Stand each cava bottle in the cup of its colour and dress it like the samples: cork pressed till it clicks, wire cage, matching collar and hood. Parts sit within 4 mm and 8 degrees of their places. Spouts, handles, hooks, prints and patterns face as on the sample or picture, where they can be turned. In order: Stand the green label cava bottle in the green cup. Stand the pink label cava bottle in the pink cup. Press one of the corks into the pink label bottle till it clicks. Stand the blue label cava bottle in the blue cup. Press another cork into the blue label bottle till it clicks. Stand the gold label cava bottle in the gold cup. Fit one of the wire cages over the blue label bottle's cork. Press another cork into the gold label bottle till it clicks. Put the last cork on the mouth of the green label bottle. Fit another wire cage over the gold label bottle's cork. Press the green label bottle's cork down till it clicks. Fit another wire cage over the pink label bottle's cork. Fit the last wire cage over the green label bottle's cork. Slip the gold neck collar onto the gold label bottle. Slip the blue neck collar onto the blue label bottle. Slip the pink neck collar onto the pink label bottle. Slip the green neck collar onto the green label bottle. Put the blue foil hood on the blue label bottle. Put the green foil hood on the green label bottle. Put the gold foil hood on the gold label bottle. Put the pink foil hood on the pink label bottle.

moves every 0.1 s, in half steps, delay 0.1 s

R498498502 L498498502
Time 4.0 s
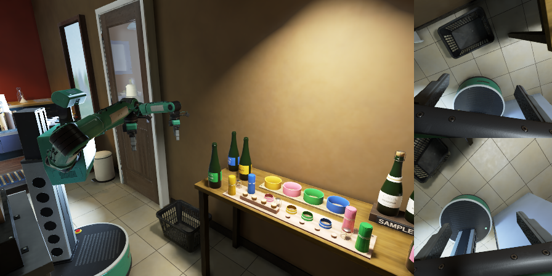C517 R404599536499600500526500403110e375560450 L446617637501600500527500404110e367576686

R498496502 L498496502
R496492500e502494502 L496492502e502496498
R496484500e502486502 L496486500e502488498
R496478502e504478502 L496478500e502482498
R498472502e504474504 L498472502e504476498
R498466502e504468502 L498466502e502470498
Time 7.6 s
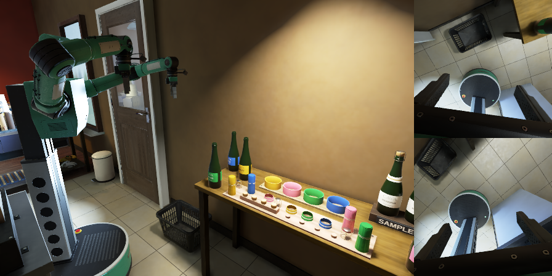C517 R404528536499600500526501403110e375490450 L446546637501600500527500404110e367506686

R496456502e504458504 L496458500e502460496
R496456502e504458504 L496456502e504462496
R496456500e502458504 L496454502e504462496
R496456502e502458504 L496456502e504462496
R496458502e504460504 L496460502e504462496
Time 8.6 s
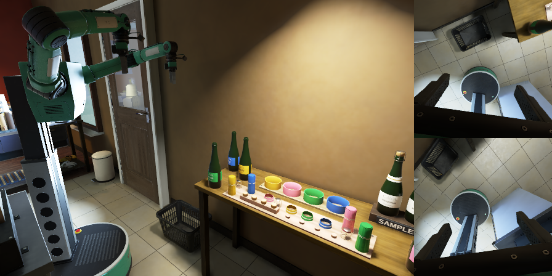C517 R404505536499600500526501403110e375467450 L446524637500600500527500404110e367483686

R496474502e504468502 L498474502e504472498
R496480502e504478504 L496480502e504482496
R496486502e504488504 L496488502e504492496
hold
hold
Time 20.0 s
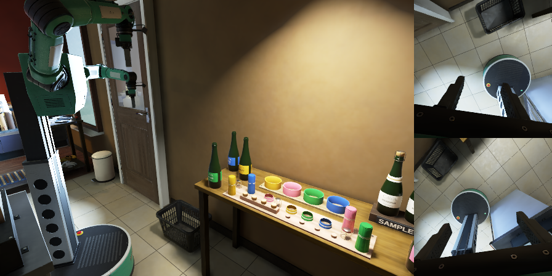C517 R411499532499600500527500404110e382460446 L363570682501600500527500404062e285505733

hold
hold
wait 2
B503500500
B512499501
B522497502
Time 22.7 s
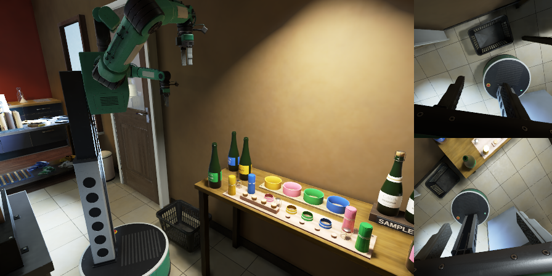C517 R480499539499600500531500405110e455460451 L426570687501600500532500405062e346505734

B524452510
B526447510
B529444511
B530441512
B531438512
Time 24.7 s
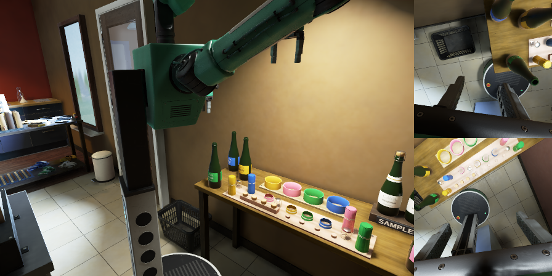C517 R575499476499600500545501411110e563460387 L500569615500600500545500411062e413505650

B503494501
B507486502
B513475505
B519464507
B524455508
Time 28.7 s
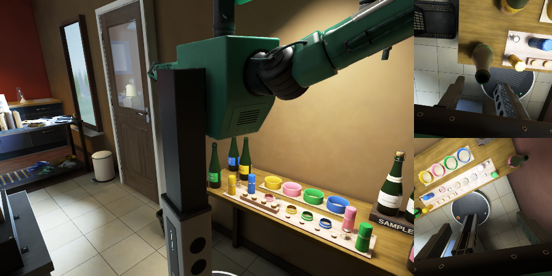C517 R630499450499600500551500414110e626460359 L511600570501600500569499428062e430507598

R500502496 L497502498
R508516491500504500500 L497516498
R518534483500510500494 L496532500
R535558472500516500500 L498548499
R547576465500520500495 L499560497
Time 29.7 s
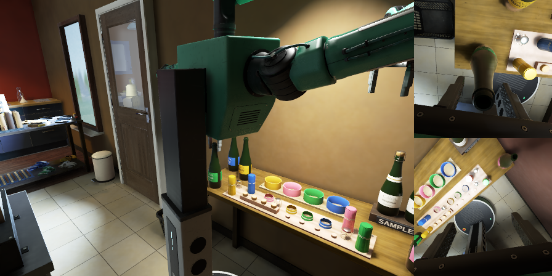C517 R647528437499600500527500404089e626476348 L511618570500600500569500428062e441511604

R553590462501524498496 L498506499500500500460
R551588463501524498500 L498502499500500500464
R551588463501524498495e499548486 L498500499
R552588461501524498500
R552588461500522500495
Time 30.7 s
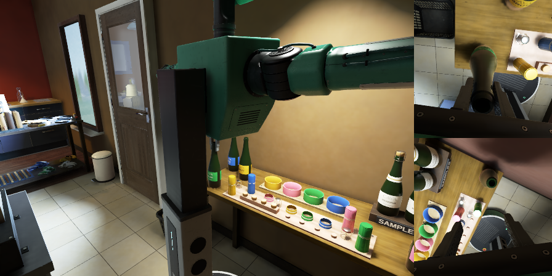C517 R676577417499600500483500401066e627498342 L511617570499600500569500428032e441511604

R548584463501522498497 L531414495501498498500
R542572469501518498500 L554410495
R536560475500516500500 L576418494501498498500
R526542483500512500500 L591430492499496497500e581502540
R515526490501508498500 L597440491
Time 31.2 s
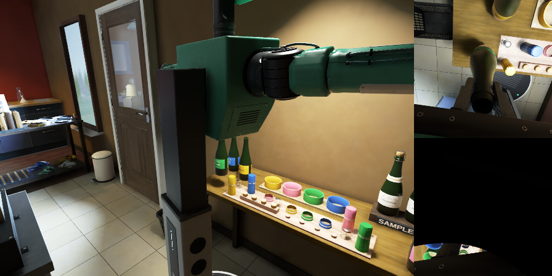C517 R687597408499600500465500406063e631503346 L524596569499600500570501429032e443510605

R506512494 L597446486502498497500
L598456477501498498500
L604464472501496498500
L606474468
L605484465501498498500e636494507
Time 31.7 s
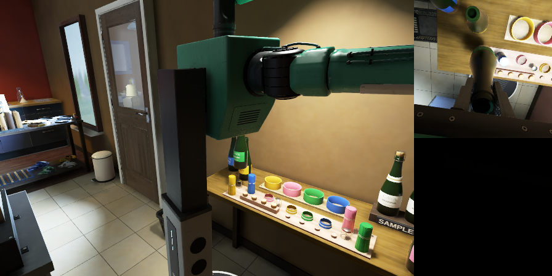C517 R689600407500600500463500407063e631503347 L552585564499600500572501431032e473509614

L605490461499498497500e632496498
L603496457501496498500e627500490
L599504452e624512481
L600510451501498498500e623514471
L598514450498498499500e615514464
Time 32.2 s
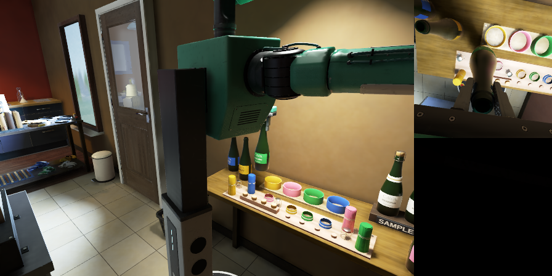C517 R689600408500600500463500407063e631503347 L580585553499600500574501433032e508510613

L597518449498496499500e609516459
L597518449e602516454
L596518450501498498500
L596516450501498498500
L597518449500496500500
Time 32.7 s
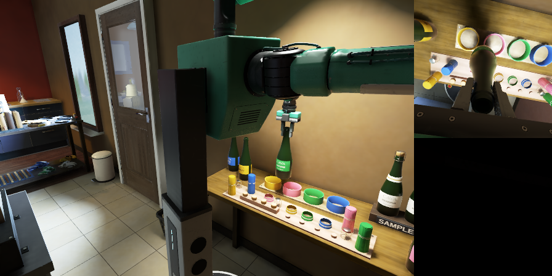C517 R689600408500600500463500407063e631503347 L607590539500600500576500435032e537514602

L598518450
L594518452501498498500e581518428
L591516454501498498500e571512429
L580514460
L566510468500498500500
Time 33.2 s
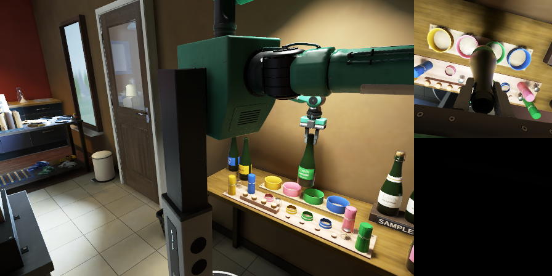C517 R689600408500600500463500407063e631504347 L633596526499600500577500437032e560519583

L547506477
L530502485
L513500494
hold
hold
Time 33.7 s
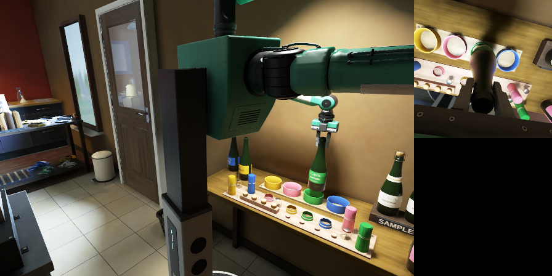C517 R689600408500600500463500407063e631503347 L642598521500600500578500437032e568522573

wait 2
R484502500 L494516499500498500500
R471508501 L488536497500496500500
R471520501 L488552497500494500500e498530492
R480530502e504520505 L491556499e501530487
R487546502 L496550500500496500500e502530485
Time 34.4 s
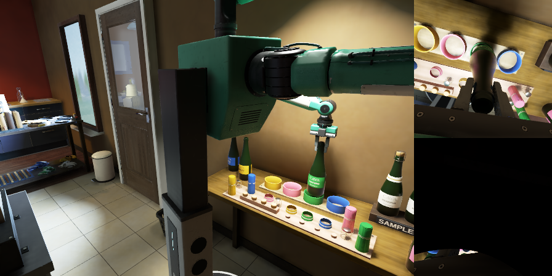C517 R685602408500600500463500407063e630504346 L641606521500600500579500439032e567526572

R495558501 L498540499e500526488
R496554502 L497526501e502518489
R495544501 L495522501498500499530e500514493
R495530501 L496514500
R497520501500500500460 L496512500
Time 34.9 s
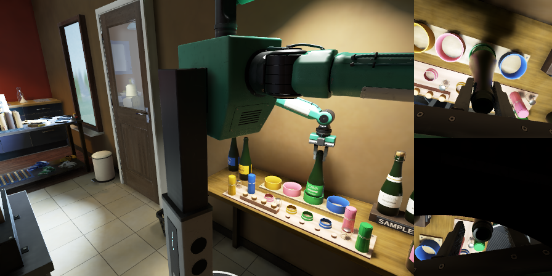C517 R684616408500600500463500407063e633509350 L641616521499600500581501441040e567532570

R498510499500500500460
R497504501500500500460
R497500501500500500469 L497498501
hold
hold
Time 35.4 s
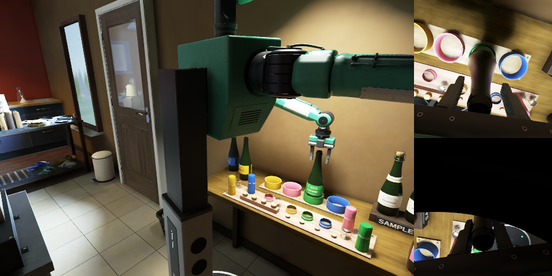C517 R684619408500600500463500407031e634510351 L641618521500600500581500441062e567533570

hold
R497480501 L497478501
R496458502 L497454501
R492430516 L497434501500502500500
R488412532499502497500 L491430504500504500500
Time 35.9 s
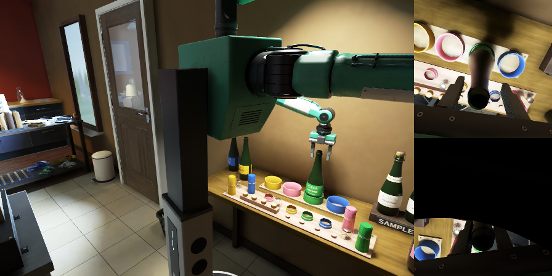C517 R684615408499600500463500407031e633509350 L642612521500600500580500440062e567531571

R482410557 L485434514e495464520
R478420578501504498500 L476448525500504500500e488464528
R476432590 L457462549500504500500
R473440596502504501500e531476549 L438472568500506500500
R466444599 L428482580500506500500
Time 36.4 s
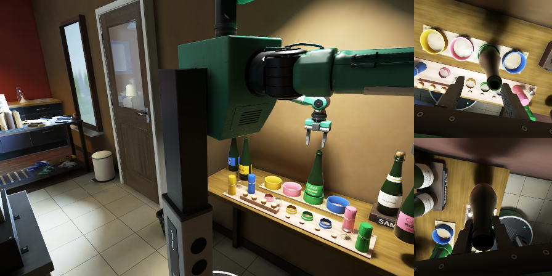C517 R680595426500600499460499408031e635504352 L635598528500600500578500438062e562521580

R460446597501504498500 L424490583500506500500e429486567
R452454595501504498500 L423496582500506500500e425488562
R450460591500504500500 L424500580500508500500e424492557
R443466590500504500500 L424504580499506502500e419496554
R440468592501504498500 L427504582499506502500e417494548
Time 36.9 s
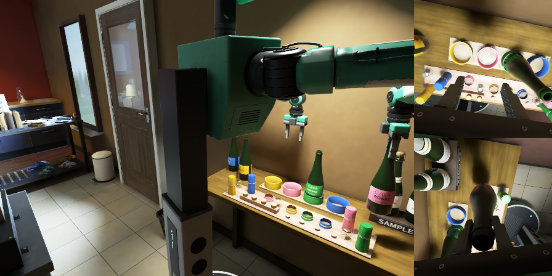C517 R669584452500600499457499410031e643498367 L615597550501600500574500433062e542518599

R432474590 L424504583500506500500e416496543
R427478587500504500500 L424504583500506500500e413492539
R423482582 L423504582500506500500
R422486579500504500500 L425504581502506501500
R418492577 L425504581502506501500
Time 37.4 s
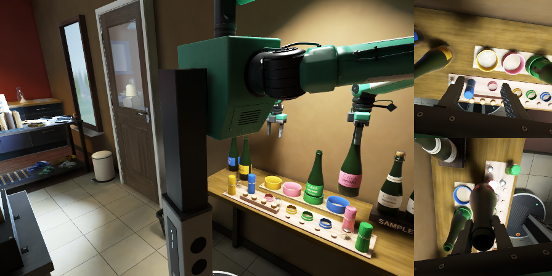C517 R651579476500600499454500411031e649495386 L595598572501600500570499428062e517515610

R418494574502504501500 L426504579500506500500e417488518
R416494573502504501500 L426504579500506500500
R414496572500504500500e503500600 L425504581500506500500
R416498573e498500604 L426504579500508500500
R420500578500504500500e492502605 L426504579502508501500
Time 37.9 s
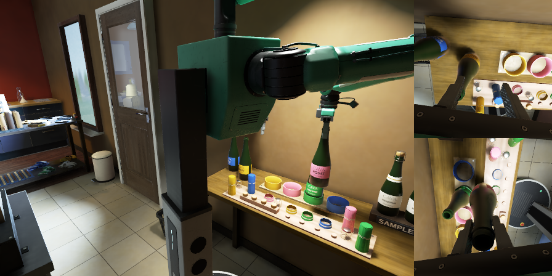C517 R629579497500600499451500413031e651495409 L576600595501600500565499424062e492513615

R427506582502504501500e486512608 L426504579502506501500
R435514585502504501500e481516605 L427504578500506500500
R450524587e476524602 L430502577500506500500
R466534591500504500500e470536603 L432502574500506500500
R487540591e470538589 L441500563
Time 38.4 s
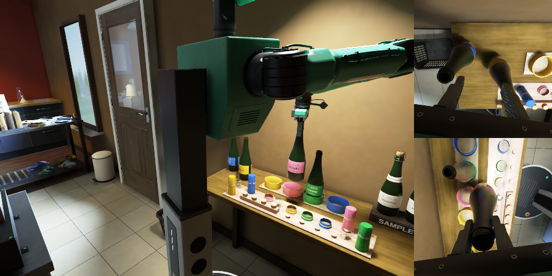C517 R612584521500600499448499415031e647498437 L557602617501600500560499420062e471512614

R506548583501504498500e468544576 L451502550502504501500e480502495
R522548565e473546556 L465502535e481504496
R528538550502502501500e478538545 L478496522
R526528530502502501500e484526530 L489498507
R518516516 L496496500500502500500
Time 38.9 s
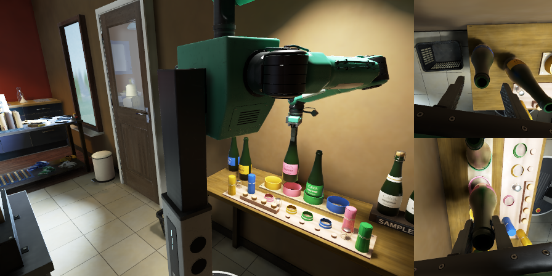C517 R615597540499600500445499416031e640508456 L547603628501600500559500419062e462511612

R510504506
hold
hold
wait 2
R500494496
R500492493 L500496496
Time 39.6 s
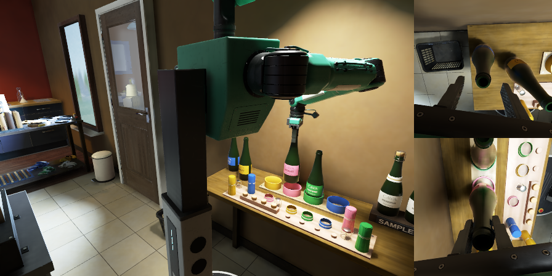C517 R617599542500600500445500416031e639510458 L546603628501600500558500418062e461511612

R500492493 L501496494
R500494493
hold
hold
R504508493
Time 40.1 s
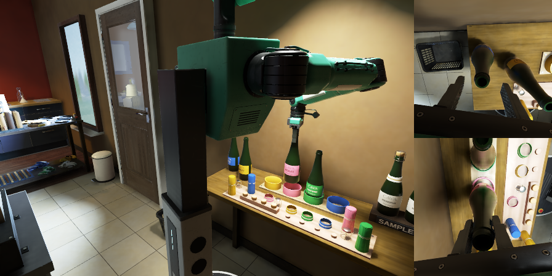C517 R617598541500600500445500416031e639510457 L547602628501600500558500418062e461511612

R507524488
R508536486500502500500
R505540491
R503542495
R498544496e489528514
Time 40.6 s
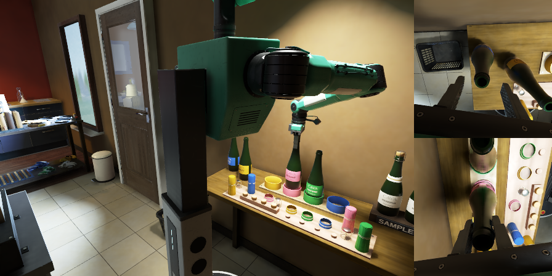C517 R619608539500600500444500417031e639515456 L547602628501600500558500418062e461511612

R498536496
R499526497
R499516497
R498514496500500500530
R498508496
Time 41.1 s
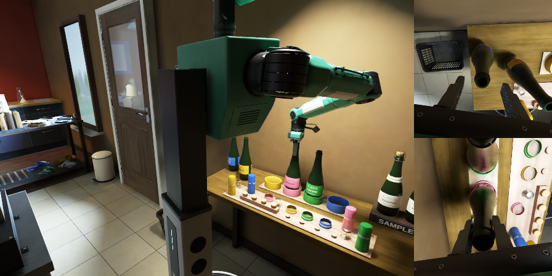C517 R619617540500600500444500417031e638521458 L547602628501600500558500418062e461511612

R498506496
hold
R500500496
hold
hold
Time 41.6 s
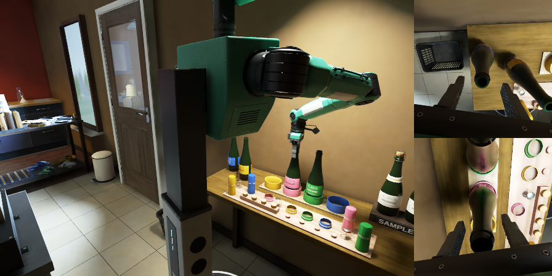C517 R619618539500600500444500417061e637522458 L547603628501600500558500418062e462511612

hold
R499496497
R498484499
R493474500
R479478508500494500500
R463492519500486500497
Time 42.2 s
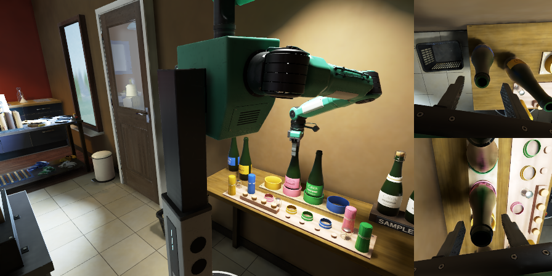C517 R618615540500600500445500417061e638521458 L547602628501600500558500418062e462511612

R444510531500476500500e469510544
R433524537500468500500e459520552
R430532539501464498500e454528554
R432536539501464498497e450534552
R431538533502464501500e449534549
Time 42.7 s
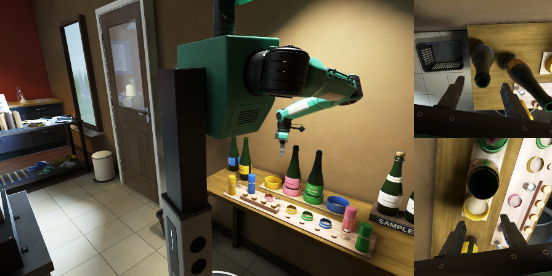C517 R602620550500600499469499405055e630524469 L547603628501600500558500418062e462510612

R431540529502464501500
R431542521501464498500
R430548511501464498497
R437552492502466501500
R446552474502466501500e479554497
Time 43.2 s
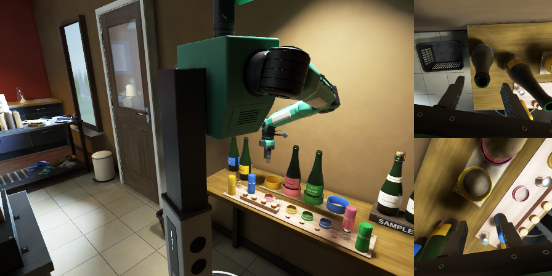C517 R584633556500600500502500400052e616533480 L547602628501600500558500418062e462510612

R461550448500464500500e498548480
R477546430500464500497e515530472
R491538422500464500500e526512469
R492534420500464500500
R486534419500466500500
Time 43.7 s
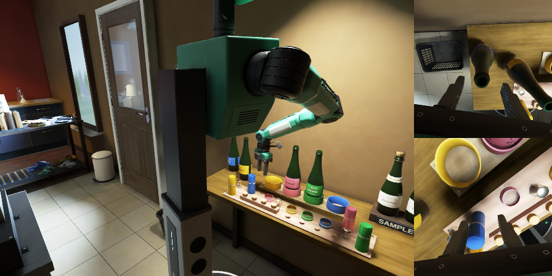C517 R577646541500600500535500406049e618542475 L547602628501600500558500418062e462511612

R478536421500466500497
R464536429500464500500e506528475
R451534438500464500500e495540478
R445528452500468500500
R445522467500474500500e480534498
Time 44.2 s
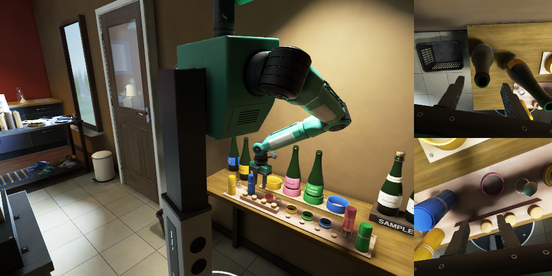C517 R567655522500600500564500423046e621548467 L547602628501600500558500418062e462511612

R455514482500480500500e481534496
R470508489500486500500e485528493
R486502496e490514497
hold
R499498497
